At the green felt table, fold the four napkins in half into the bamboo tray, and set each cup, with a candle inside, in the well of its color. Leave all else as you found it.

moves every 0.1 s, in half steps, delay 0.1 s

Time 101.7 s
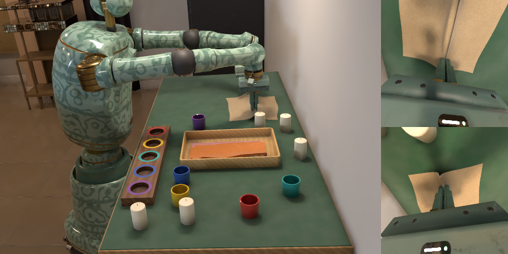C526 R550657605501600500400501502002e485595572 L550658648500600500400500503002e494606694

R496464501498500500500 L496462501
R496464501 L498462500
R496464501 L498464500
R492464503500502502500 L496464503500502500500
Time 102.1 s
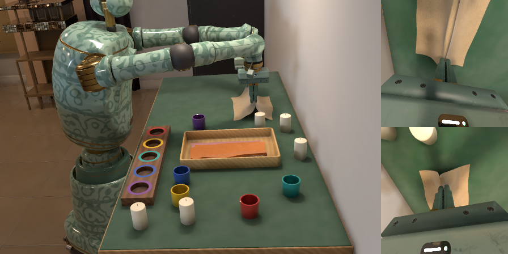C526 R549649605500600499400500502002e485591572 L550650648500600500400500503002e494602694

R489466508500506502500 L497466505500506500500
R480468515500512500500 L498468512500512500500
R470472520500518500500 L498472516500518500500
R462474529500526500500 L499474522500526500500
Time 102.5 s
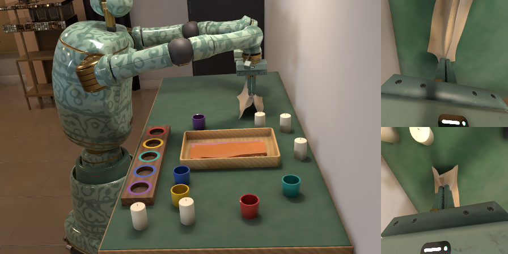C526 R547642607500600499400500507002e484586571 L550643649500600499400500508002e494598695

R455476536500532500500 L500476526500532500500
R451476541498534500500 L498478529502534500500
R449478543500534502500 L498478529502534500500e499488520
R450478545500536500500 L498478529500534500500
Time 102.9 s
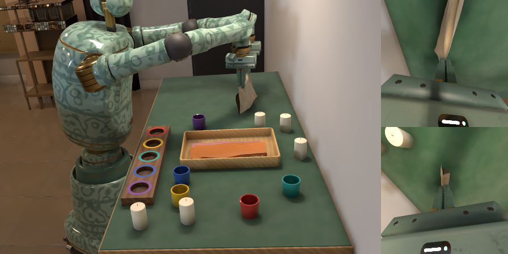C526 R538637615500600499404501529002e482581568 L550638655500600500405500530002e494597699

R450480547500536500500 L497478525500536500500
R450478549500536500500 L497478523500536500500
R452478551500536500500 L495478521500536500500
R453478553500536500500 L495478521500534500500
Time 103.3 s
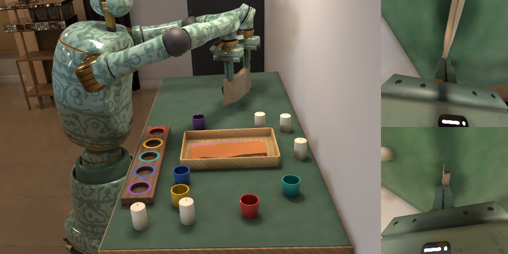C526 R527632625500600499416501554002e481577569 L550633660500600499416500555002e493595704

R455478555500536500500 L493480519502534500500
R457478554500536502500 L492478517502536500500
R457478554500536502500 L490478517500536500500
R459480556500536500500 L488478514500534500500
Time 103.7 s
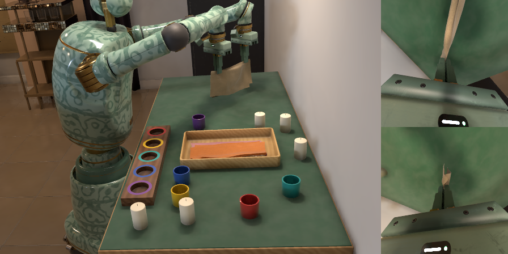C526 R517628637500600499434501575002e481574575 L548628665500600500434500576002e493594707

R459480558500536500500 L488478514500534500500
R461478558500534500500 L486478514500536500500
R464478559500534500500 L485480512500536500500
R466478559500536500500 L484480512500534502500
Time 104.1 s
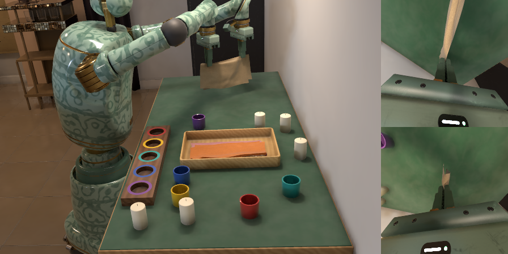C526 R508623650500600499457501590002e479572584 L546624668500600499457501590002e492593711

R467480557500534498500 L483480510502532502500e494482515
R473482550500528498500 L485482508502528500500e492480517
R479486539500522500500 L487484506500522500500e492484515
R485490526500516500500 L490490503498516500500e494488513
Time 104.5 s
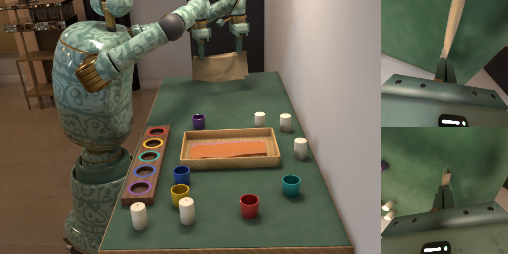C526 R502619662500600499480501598002e477570595 L543620670500600500481500598002e491590714

R492494515500510500500 L494494503500510500500
R497498506
R498498502 L498498500
R498498500
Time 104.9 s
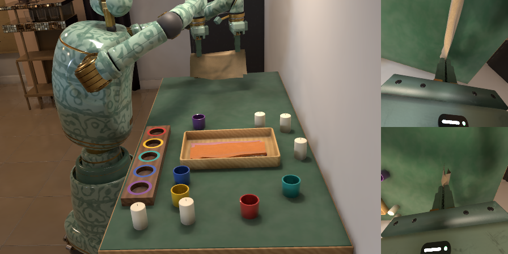C526 R500618666500600499489501599002e475570599 L542618671500600500489500599002e490588716

hold
hold
hold
hold
B500497499
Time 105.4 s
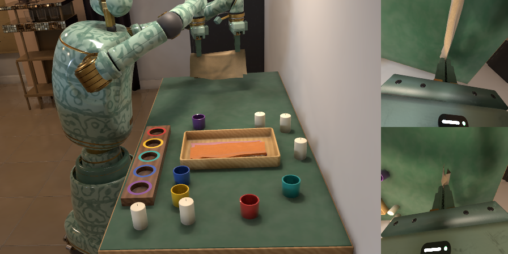C526 R500618666500600499489501599002e475570599 L542618671500600500489500599002e490588716

B501489497
B503479495
B504469493
B504460490
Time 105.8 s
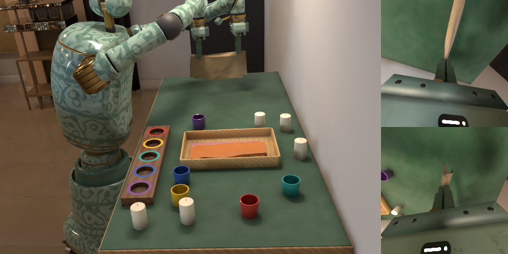C526 R500618659500600498490502599002e475570593 L542618663500600500490500599002e491588711

B504452488
B505446487
L497498496 B506441486
B507437485
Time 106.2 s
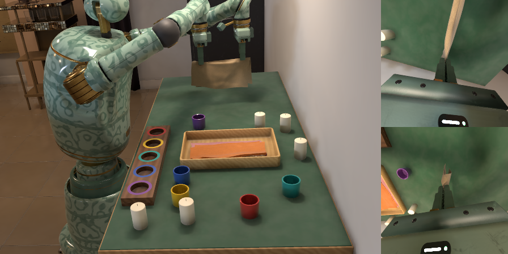C526 R501618632500600499493501600002e474570570 L543618635500600500494500600002e494588686

B507435484
B506434483
B506434484
B506436485
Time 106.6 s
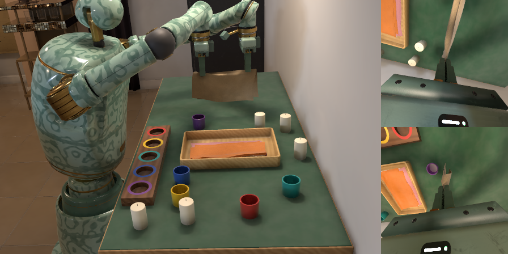C526 R501618597499600499498501600002e471570536 L544618597500600500499500600002e497588652

B506441485
B506446486
B505452488
B504460491
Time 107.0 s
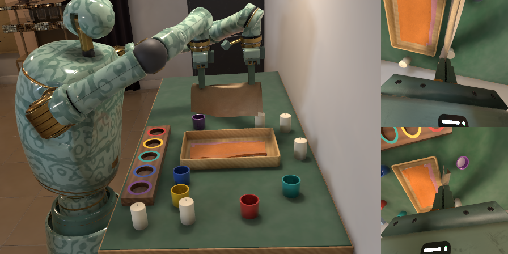C526 R500618566499600499503501600002e467570506 L542618564500600500503500600002e498588620

B503469493
B502478494
B501488497
hold
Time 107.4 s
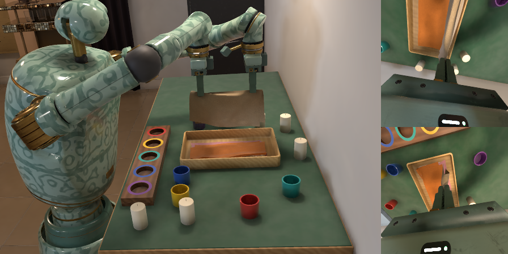C526 R499618551499600499505501600002e464570489 L541618548500600500505500600002e498588602

hold
hold
hold
L498498498500502500500
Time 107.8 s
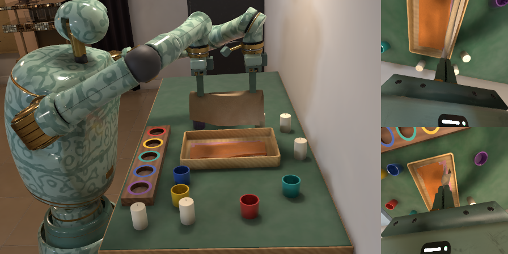C526 R499618551499600499505501600002e464570488 L541618549500600500505500600002e498588602

hold
hold
hold
hold
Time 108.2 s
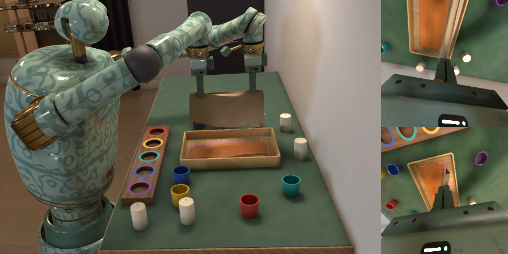C526 R499618551499600499505501600002e464570488 L541618549500600500506500600002e498588602

hold
hold
hold
hold
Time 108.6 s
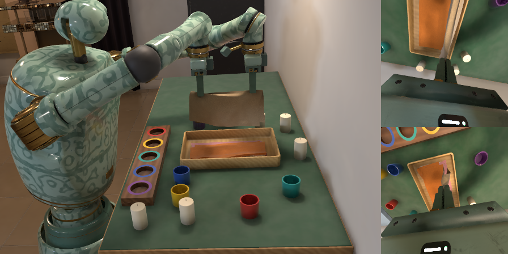C526 R499618551499600499505501600002e464570488 L541618549500600500506500600002e498588602

hold
hold
hold
R498506500 L498506500
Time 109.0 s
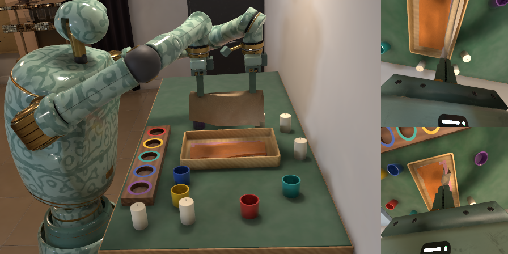C526 R499618551499600499505501600002e464570488 L541618549500600500506500600002e498588602

R498516500 L498516498
R496530501 L496530499
R494542501500502500500 L496540499500502500500
R496550499 L495550497
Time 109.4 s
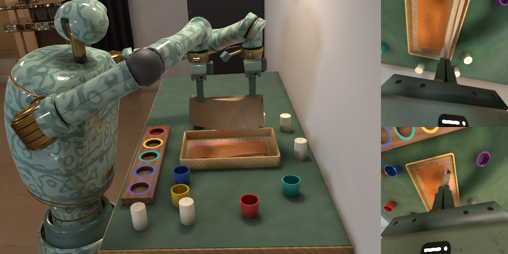C526 R498623551499600499505501600002e465572487 L541623548500600500506500600002e498591602

R495552495 L495552495
R496544488502500500500 L497544490502502500500
R496536484504502499500 L496534486
R495528480504502499500 L495528480504500499500
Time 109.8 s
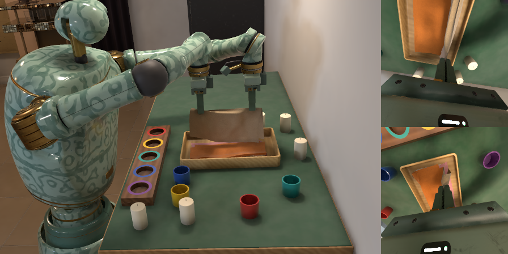C526 R498634549499600500506500600002e468578484 L540634547500600501507499600002e499598603

R497522478504500499500 L497522478506500499500
R497518476504500499500 L499518476506500497500
R496516474506500501500 L498516474504500497500
R496516474506500501500 L496516474504500499500
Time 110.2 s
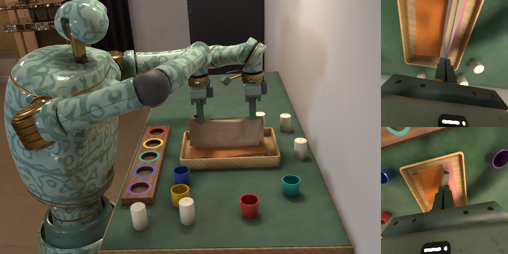C526 R497639544500600503506497600002e469582477 L540639542501600504507496600002e499601598

R496516472506500499500 L496516472506500499500
R496516472506500499500 L496516474506500499500
R496516474504500499500 L498516474506500499500
R497518476504500499500 L498518474506500499500
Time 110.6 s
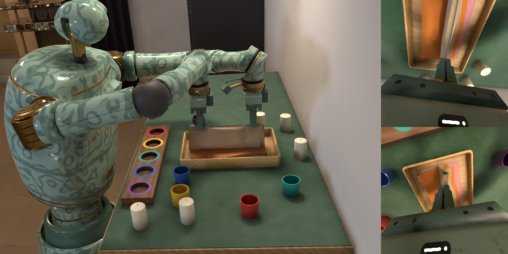C526 R497643538500600508506492599002e469585468 L539643536501600509507491599002e499602591

R496518474506500499500 L496518474506500499500
R496518474506500499500 L496516474506500497500
R496518474506500501500 L499516476506500497500
R497518476506500501500 L499518478506500499500
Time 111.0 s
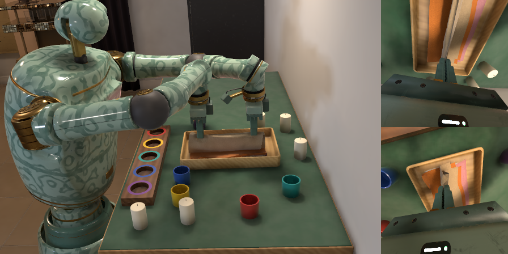C526 R497647533500599512506488599002e469589460 L539647530501599513507487599002e498604583

R497518478506500499500 L497518476506500499500
R497518478506500499500 L497518476506500499500
R497518478506500499500 L499518480506500497500
R497520480504500499500 L500518482504500497500
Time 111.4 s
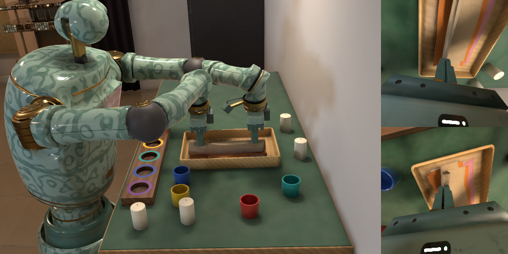C526 R496651528501599517506483598002e467593452 L538652525501598518507482598002e497605575

R496518482504500499500 L498518482504500499500
R496514486 L498514484
R498512486 L498512488
R499508492 L499508492
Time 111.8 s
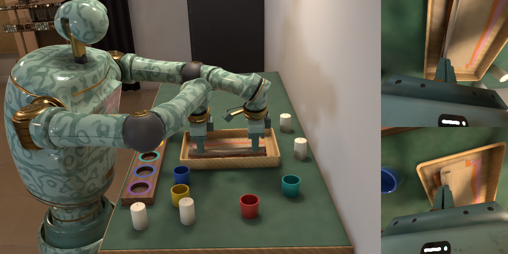C526 R496655524501598520506480598002e466597447 L538656521501598521506479598002e495607569

R497504496 L499504496
L500500498
R498500500
hold
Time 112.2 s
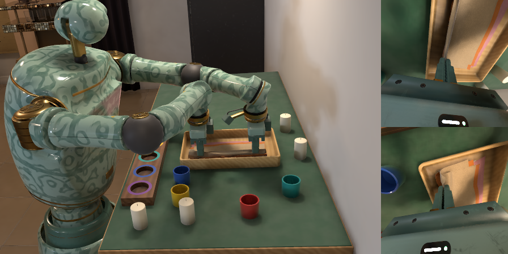C526 R496656523501598519506481598002e465597446 L538657520501598520506480598002e494607567

hold
hold
R498498500500500500510 L500498500500500500510
R498498500500500500508 L500498500500500500508
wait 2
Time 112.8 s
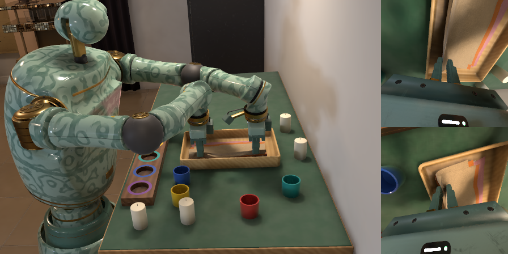C526 R496656523501598519506481598010e465597446 L538657520501598520506479598011e494607567

R500498500500500500508 L498498500500500500508
R500496498
R500496498500500500514 L498496498498500500508
R499494496496500501500 L499492494496500499500
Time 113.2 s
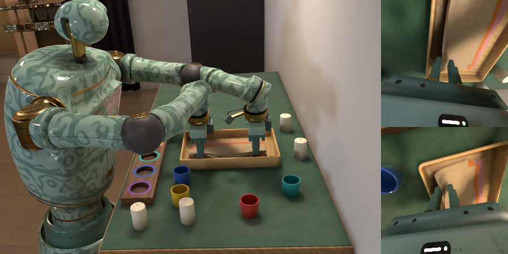C526 R496656523501598519506481598018e465597446 L538657520501598520506479598018e494607567

R499490492492500501500 L499490492494500499500
R497484490490500501500 L497486490490502501500
R497480490488500500506 L496480488486502502506
R497474494484500500500 L497472494486500500500
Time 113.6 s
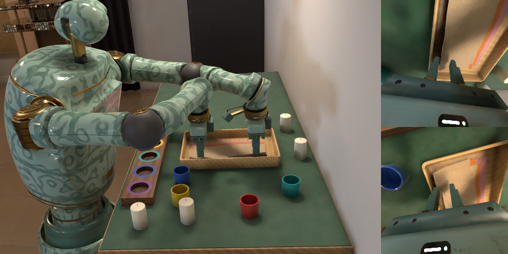C526 R496654521500599515506485599026e465594447 L538655519501599516507484599026e495607568

R498466498484500502505 L498464500484498500505
R497460494486496502500 L499460506484496502500
R496456486488492500507 L502458514488492502506
R492454471492486499500 L503456524492486501500
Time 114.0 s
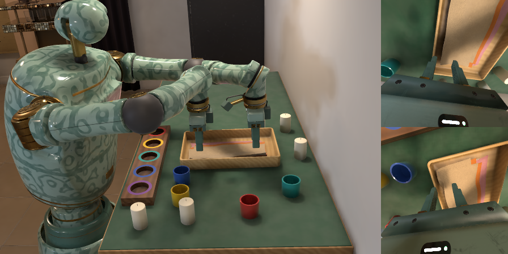C526 R496647520499600504505496600037e466586452 L538648518501600504506496600037e497605575

R488456459494480501507 L505456534494480501507
R485458448498474500500 L507458537498474500500
R484460440500470500500 L508464541500472500500
R479468436500468500500 L508472541500472502500
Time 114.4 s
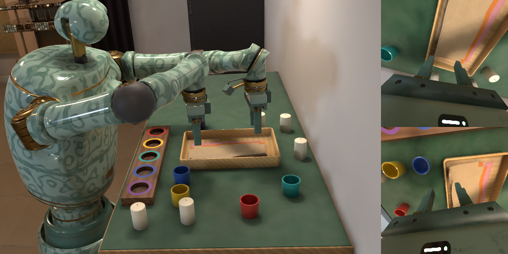C526 R494638511500600499490501600051e461578447 L540638525500600499491501600050e498600583

R477476438500468500500 L508482543500470502500
R476484439500468502500 L510494543500470500500
R475492437500466502504 L508500541500470500504
R475494437500464500500 L507502539500470500500
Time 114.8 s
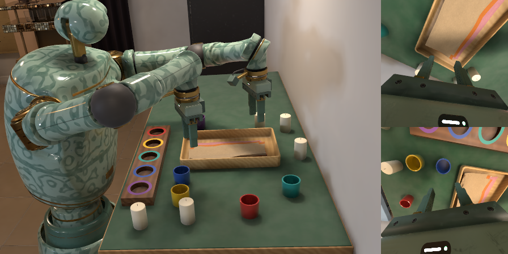C526 R489632497500600499466501594051e453575434 L542634534500600499469501595050e499597591

R473494437498466500500 L507504539500470500500
R473492437498466502500 L508504541500470502500
R476492439500466502500 L508504541500470502500
R474494439500466500500 L508504541500470500500
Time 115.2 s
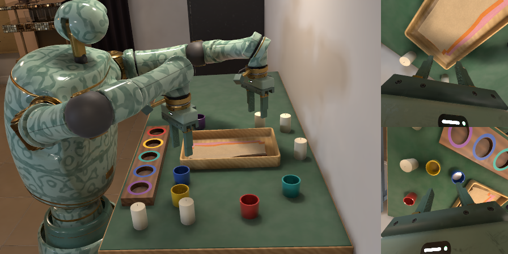C526 R483631483500600499442501582055e443574423 L544635543500600499447500585054e499596598

R473494437500464500504 L508502541500470500504
R473494437500464500500 L510502541500470500500
R475494437500466500500 L509504539500470500500
R475492437500466500500 L507504539500470500500
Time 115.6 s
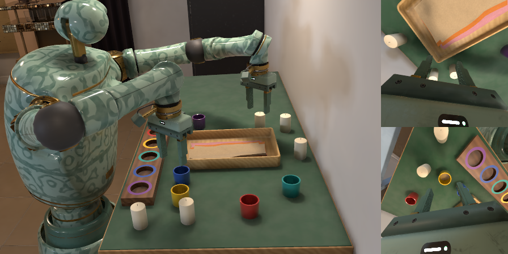C526 R478630469500600499422500563059e431575414 L546636552500600499429501571058e498596605

R474492439498466502506 L508504541500470500506
R474494439498464502500 L508504541500470500500
R476494439500464500500 L508504541500470500500
R475494437500466500500 L507502539500470500500
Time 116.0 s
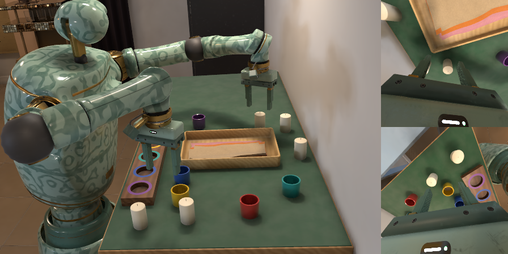C526 R473628455500600499408500540065e418577407 L548637561500600499415501552064e497596612

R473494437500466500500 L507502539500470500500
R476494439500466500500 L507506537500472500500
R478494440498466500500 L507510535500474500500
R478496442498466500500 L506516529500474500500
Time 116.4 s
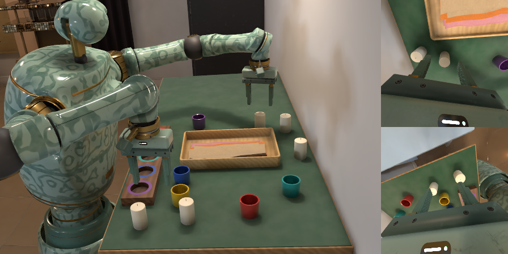C526 R467627441500600500401500515065e406581403 L550639570500600499405501531064e496596617

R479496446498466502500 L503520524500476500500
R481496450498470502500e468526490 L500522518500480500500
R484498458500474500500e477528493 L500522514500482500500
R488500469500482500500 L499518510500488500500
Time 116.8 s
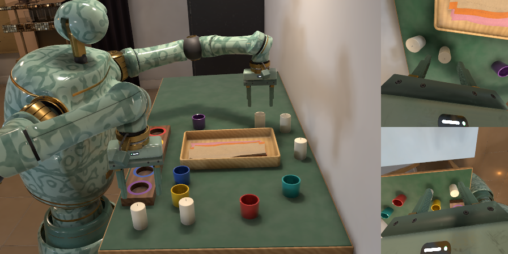C526 R462627429500600499400500490065e397586401 L551643575500600499401500514064e495597621

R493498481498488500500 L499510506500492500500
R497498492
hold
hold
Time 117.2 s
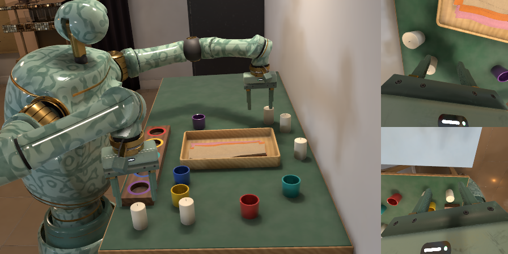C526 R461627424500600499402500480065e395588400 L551646577500600500400500507064e494599622

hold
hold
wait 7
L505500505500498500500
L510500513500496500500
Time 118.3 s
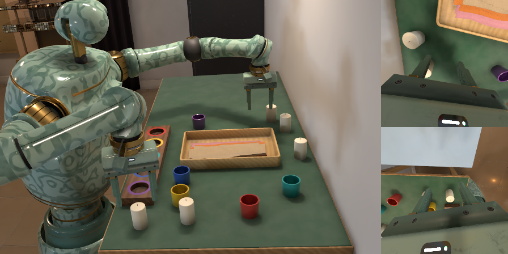C526 R461627424500600499402499480065e395588400 L551646577500600500400500507064e494599622

L517500522500492500500
L526500531500488500500
L534500540502486500500
L536502544502486500500
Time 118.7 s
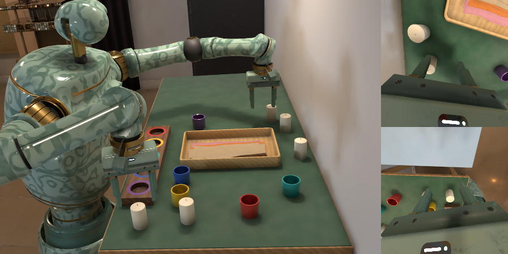C526 R461627424500600499402499480065e395588400 L555646581500600499400500501064e495599621

L531506538500486498500
L526512531500488498500
L517520520
L510524511
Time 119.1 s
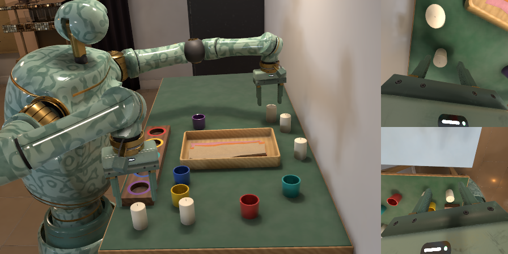C526 R461627424500600499402499480065e395588400 L562648590500600500400500491064e496600618

L505524507
L503520506
L500514502500498500500
L500508500
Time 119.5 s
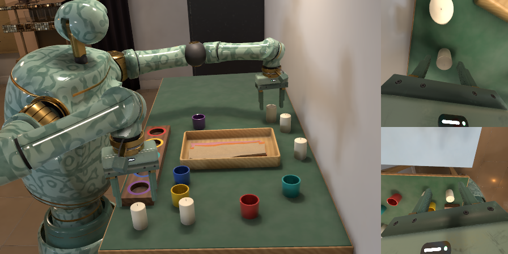C526 R461627424500600499402499480065e395588400 L564653591500600500400500490064e496602618

hold
hold
hold
L498500502
L498502502500500500494
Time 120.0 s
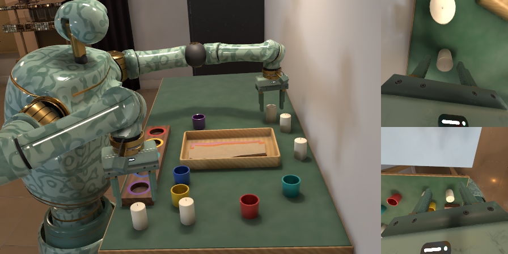C526 R461627424500600499402499480065e395588400 L564655591500600500401500489064e496603617

L498502502
L498500502500500500494
hold
L498500500500500500494
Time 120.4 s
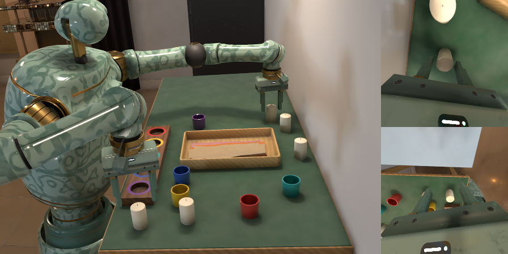C526 R461627424500600499402499480065e395588400 L564655592500600500401500489052e496603618

hold
L498498500500500500494
hold
L500498500500500500494
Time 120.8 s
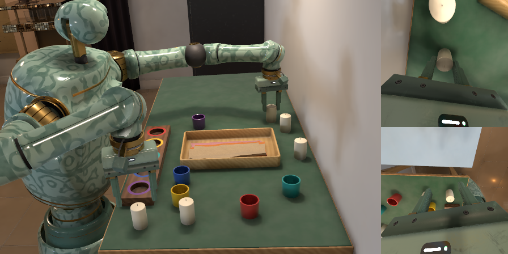C526 R461627424500600499402499480065e395588400 L563655592499600500401499489040e496603618

hold
L498500500500500498494
hold
L498500500500500500500
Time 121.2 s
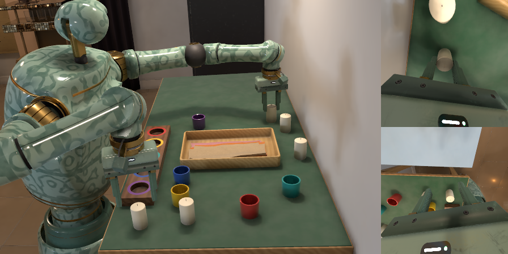C526 R461627424500600499402499480065e395588400 L563655592500600500401500489037e496603618

L500500500
hold
hold
L500492500
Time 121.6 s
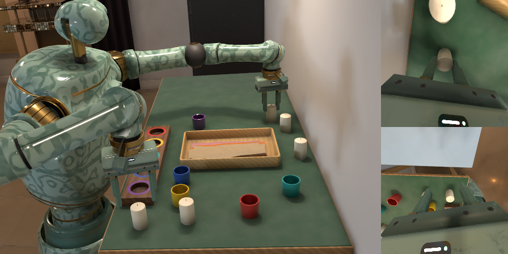C526 R461627424500600499402499480065e395588400 L564655592500600500401500489037e496603618

L498486500
L496472501
L494462501
L484454500500498500500
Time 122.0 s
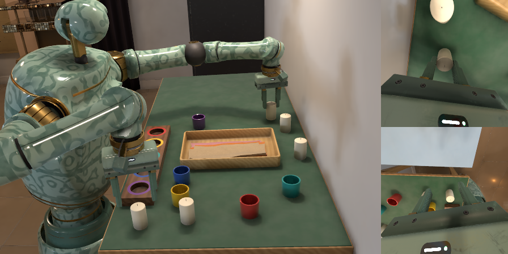C526 R461627424500600499402499480065e395588400 L563651592500600500401500489037e496602618

L469454498500496500500
L454460500500494502500
L437466498498492502500
L427472498498490502500e468478561
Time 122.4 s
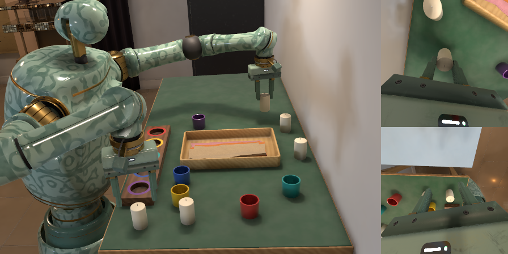C526 R461627424500600499402499480065e395588400 L556642592501600500401501486037e493598625

L419482499498490502500e466478559
L415490495498488502500e465486555
L413496496501486504500
L413498496501486504500
